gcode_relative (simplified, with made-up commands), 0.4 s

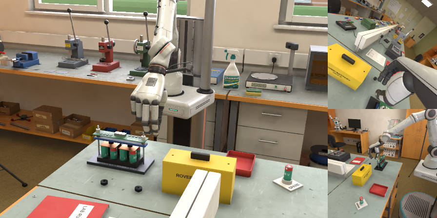R 628 282 187, 1 2 -100, 97 23 2, 25, tips 21 43 176, 34 90 178, 9 89 178, -14 57 94, -30 55 84. Base. Camera 1651 927 686, -81 -48 -33, -52 85 2

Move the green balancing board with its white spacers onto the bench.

G91 G1 X-3.5 Y-93.5 Z1.6 A0.0 B-0.3 C0.3 S25.5
